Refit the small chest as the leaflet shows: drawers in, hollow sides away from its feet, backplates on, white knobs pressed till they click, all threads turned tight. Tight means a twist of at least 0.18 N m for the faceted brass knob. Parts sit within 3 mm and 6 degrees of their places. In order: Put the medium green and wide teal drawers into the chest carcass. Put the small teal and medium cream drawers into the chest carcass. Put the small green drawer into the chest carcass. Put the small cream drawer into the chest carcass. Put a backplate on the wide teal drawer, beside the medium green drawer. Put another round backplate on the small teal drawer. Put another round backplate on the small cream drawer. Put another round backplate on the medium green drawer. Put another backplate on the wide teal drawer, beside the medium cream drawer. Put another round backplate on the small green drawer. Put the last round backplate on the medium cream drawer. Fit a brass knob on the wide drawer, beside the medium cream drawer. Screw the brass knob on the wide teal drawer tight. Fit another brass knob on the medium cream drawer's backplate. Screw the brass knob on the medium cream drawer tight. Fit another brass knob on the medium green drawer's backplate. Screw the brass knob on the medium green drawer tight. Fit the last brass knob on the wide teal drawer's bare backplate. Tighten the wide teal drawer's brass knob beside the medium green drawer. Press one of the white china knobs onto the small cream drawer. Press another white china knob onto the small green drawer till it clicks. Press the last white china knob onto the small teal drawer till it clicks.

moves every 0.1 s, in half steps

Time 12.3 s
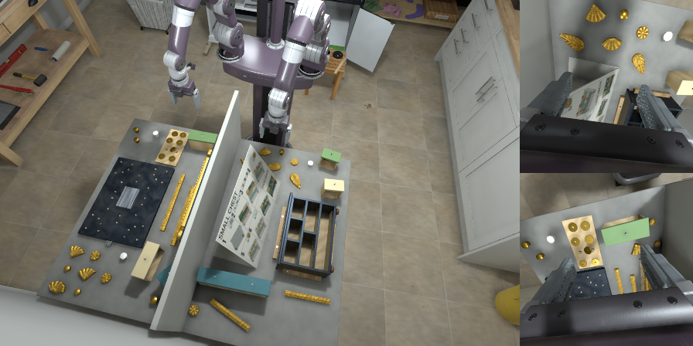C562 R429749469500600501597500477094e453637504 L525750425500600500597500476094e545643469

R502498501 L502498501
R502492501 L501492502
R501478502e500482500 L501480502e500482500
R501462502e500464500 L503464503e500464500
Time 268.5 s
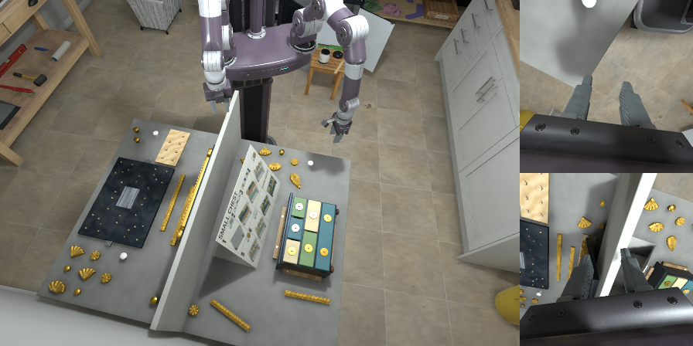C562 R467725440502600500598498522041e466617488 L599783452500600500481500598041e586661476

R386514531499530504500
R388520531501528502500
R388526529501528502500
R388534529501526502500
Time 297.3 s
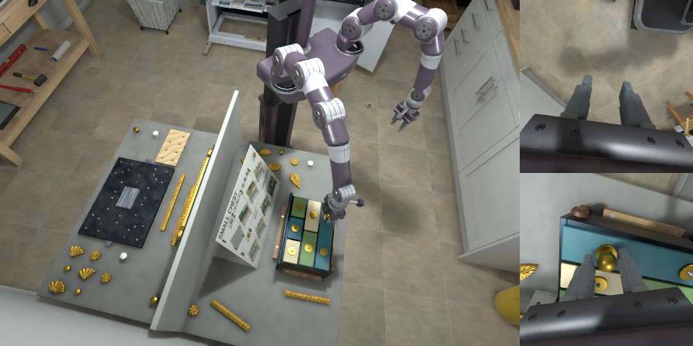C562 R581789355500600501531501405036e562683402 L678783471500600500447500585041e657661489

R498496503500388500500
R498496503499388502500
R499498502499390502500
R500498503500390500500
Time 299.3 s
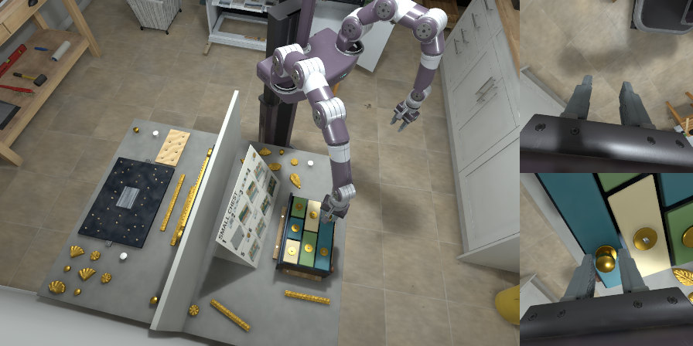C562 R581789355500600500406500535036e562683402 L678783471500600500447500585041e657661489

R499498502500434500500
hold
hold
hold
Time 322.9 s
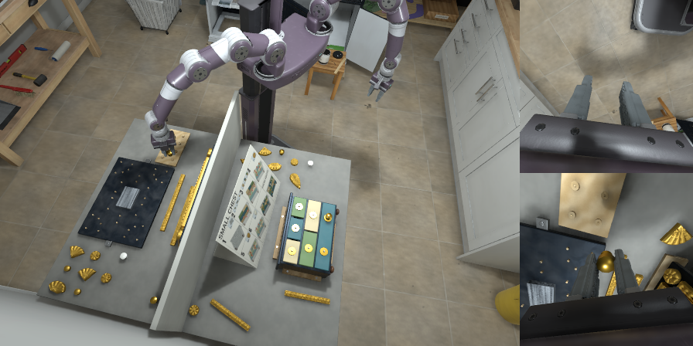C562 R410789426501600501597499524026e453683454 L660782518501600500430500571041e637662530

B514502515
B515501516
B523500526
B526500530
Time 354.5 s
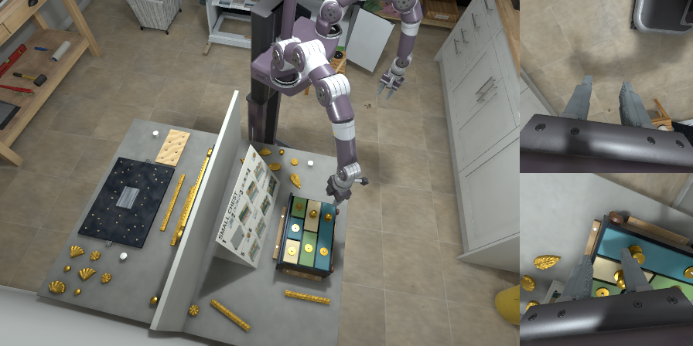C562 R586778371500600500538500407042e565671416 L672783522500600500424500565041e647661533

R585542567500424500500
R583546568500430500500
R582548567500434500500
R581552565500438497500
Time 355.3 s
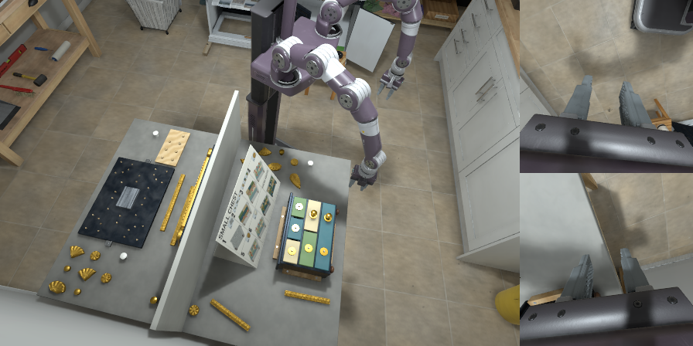C562 R620799396500600500595500469042e588688428 L672783522500600500424500565041e647661533

R536528526
R513510511
R498500501499500498500
R497498500
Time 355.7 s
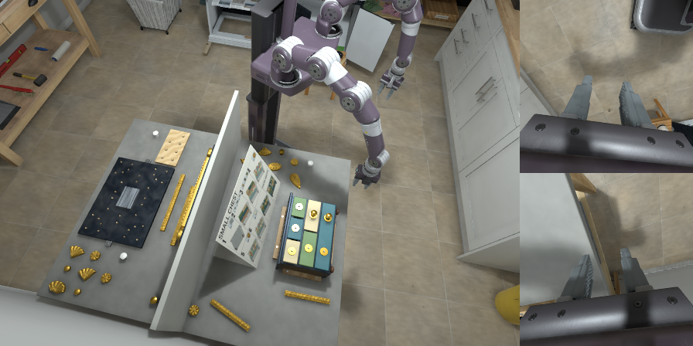C562 R625803400500600500596500473042e591692431 L672783522500600500424500565041e647661533

R498498501500500500500
hold
R498498501
hold
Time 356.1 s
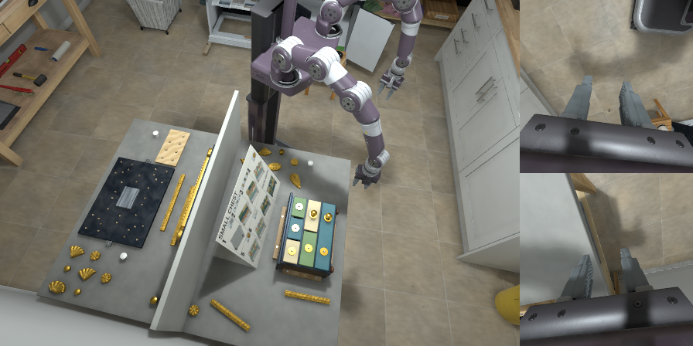C562 R625803400500600500596500473042e591693431 L672783522500600500424500565041e647661533

hold
R497498500 L497498500
hold
R497498500 L497498500
hold
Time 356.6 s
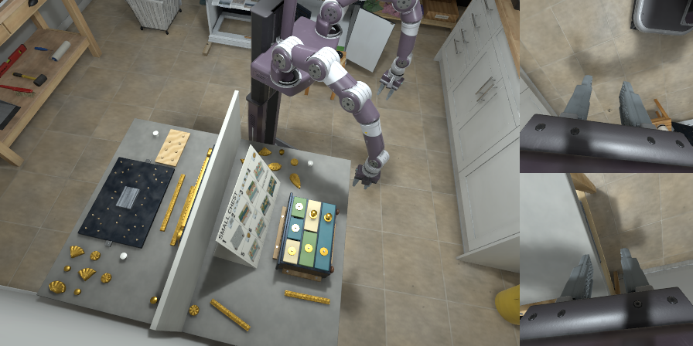C562 R625803399500600500596500473042e591693430 L672783522500600500424500565041e646661533

hold
hold
B498500501
B490500504
B478500508
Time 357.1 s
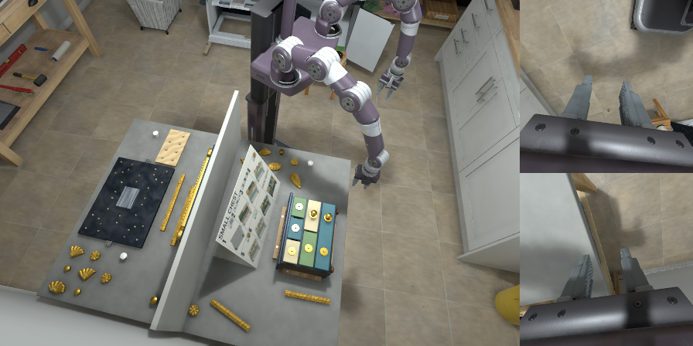C562 R625803401500600501596500474042e590693431 L670783524500600500423500564041e645661534

B467500512
B456500515
B447500518
B440500521
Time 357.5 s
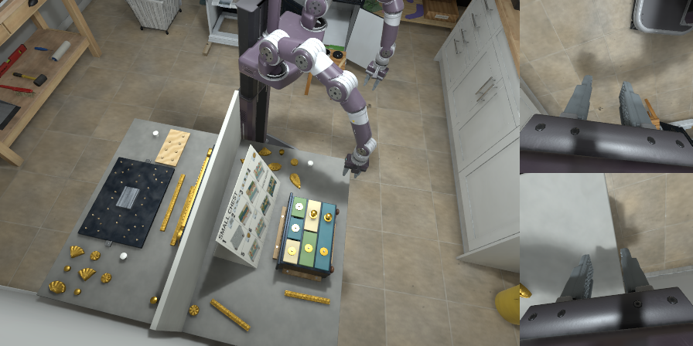C562 R614802416500600500598500478042e579692443 L654783541500600500420500561041e631661548

B436500523
B432500525
B431500525
B432499525
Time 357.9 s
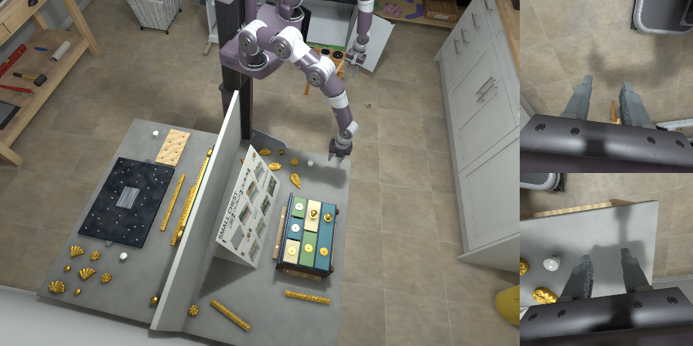C562 R598803437500600500599500485042e562693461 L629783564500600500416500555041e606661569

B435499523
B439500522
B446500519
B455500516
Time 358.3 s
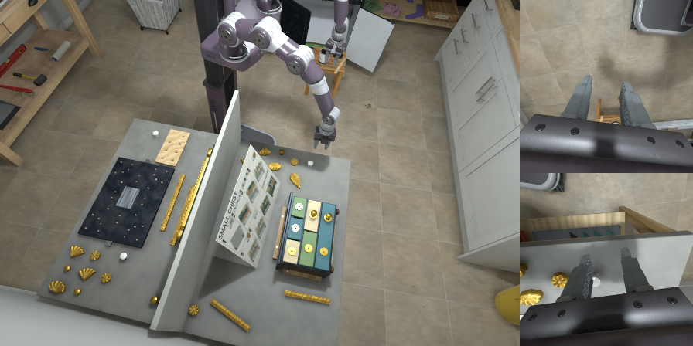C562 R583802453500600500600500491042e546693476 L606783583500600500413500550041e582661587

B465500513
B476500509
B488500504
B494500502
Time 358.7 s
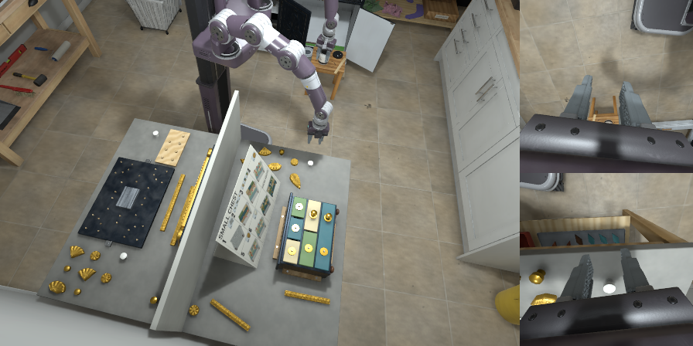C562 R577802459501600500600499494042e538693482 L597783589500600500412500548041e571661594

B489500503
B478498506
B465497509
B455496512
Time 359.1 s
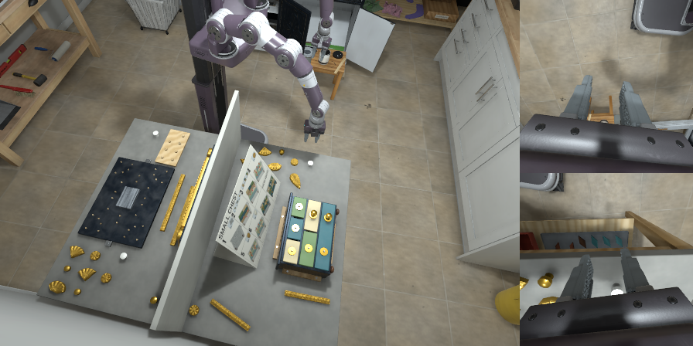C562 R571803464500600500600500496042e531692486 L589783594500600500411500546041e563661598

B445496515
B439495517
B435494518
B433494518
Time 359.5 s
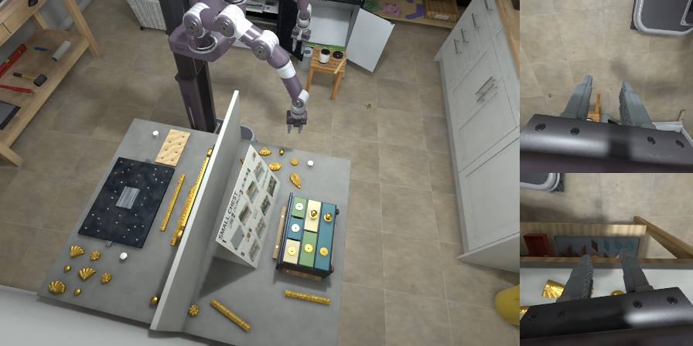C562 R550802477500600500600500500042e512692496 L561783608500600500409500541041e538661610

B433494518
B434494518
B438494517
B443495516
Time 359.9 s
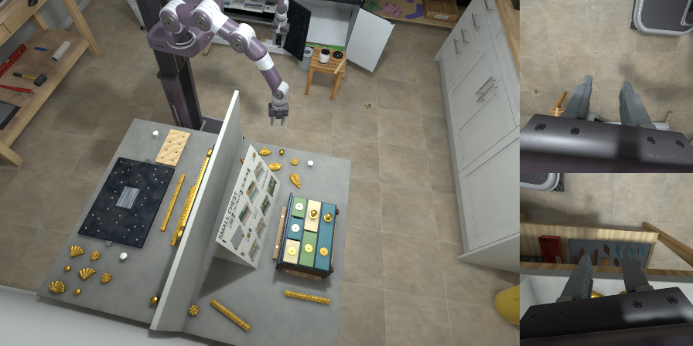C562 R529802489500600500600500506042e489693506 L533783620500600500407500537041e509661621

B451496514
B461497511
B472498507
L504500499 B484499504
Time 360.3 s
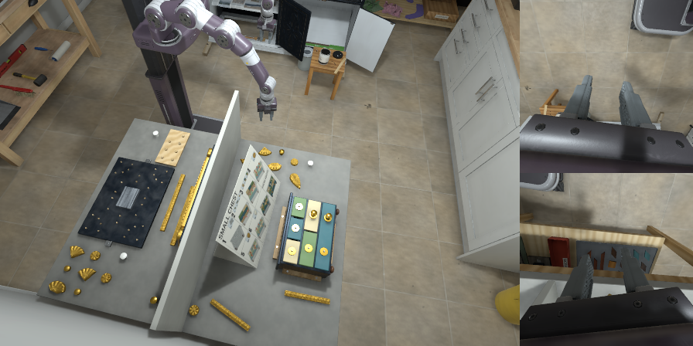C562 R516802495501600500600499508042e475693512 L517783626500600500406500534041e491661627

B493499502
B493498501
B484497502
B472494503
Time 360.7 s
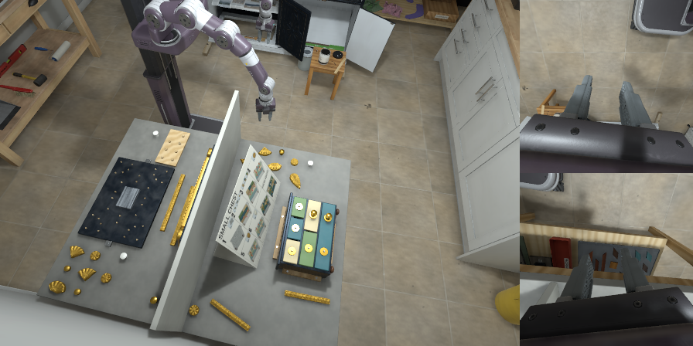C562 R514804495499600501600501509042e471693512 L514784626499600500406499533041e487661628

B461492504
B453490505
B446488506
B440486507
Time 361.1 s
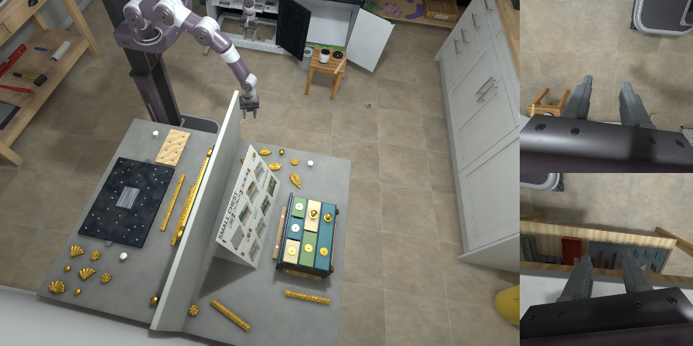C562 R493802498500600500599500511042e452692514 L490783629500600500405500532041e467661630

B436485508
B433485508
B432485508
B432485507
